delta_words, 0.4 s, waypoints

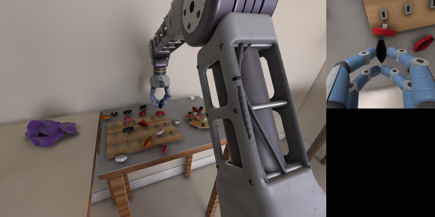R -16 291 611, 0 100 1, -99 0 -16, 14, tips 19 -13 147, 18 17 147, -18 6 144, -18 -7 144. Base. Head -19 28. Camera 344, 0 47 88, 100 0 0

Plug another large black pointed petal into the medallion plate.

R right 98 up 10 near 26 tipnear 1 ccw 29 close 14t500525487i500465481m500475485r500524486 B500500500
